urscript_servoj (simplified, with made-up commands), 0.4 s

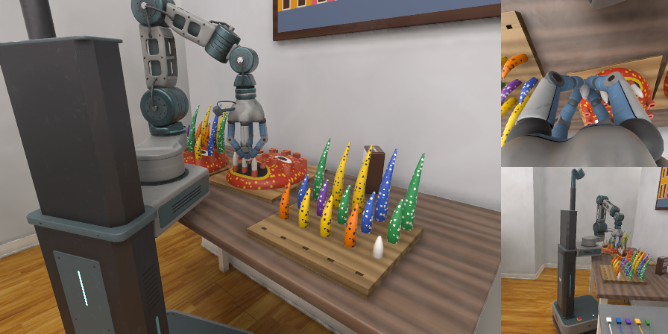R joints -23 106 -7 134 0 53 -95, 245 -186 958, 0 -1 -100, 98 22 -1, 12, tips 0 -16 157, 16 0 158, 0 15 158, -15 0 157. Torso joints 586. Base. Camera -567 -506 1203, 88 34 -32, 35 -94 -3
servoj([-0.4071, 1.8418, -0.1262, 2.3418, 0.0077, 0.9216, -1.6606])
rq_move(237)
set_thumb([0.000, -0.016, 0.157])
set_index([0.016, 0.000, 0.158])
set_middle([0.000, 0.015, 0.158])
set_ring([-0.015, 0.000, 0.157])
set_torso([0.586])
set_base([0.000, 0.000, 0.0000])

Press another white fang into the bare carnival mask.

servoj([-0.5020, 1.5686, -0.0862, 2.2520, -0.0036, 0.9760, -1.2923])
rq_move(254)
set_thumb([0.000, 0.006, 0.145])
set_index([-0.016, 0.000, 0.135])
set_middle([0.000, -0.018, 0.134])
set_ring([0.017, 0.000, 0.135])
set_base([0.000, 0.000, -0.0002])
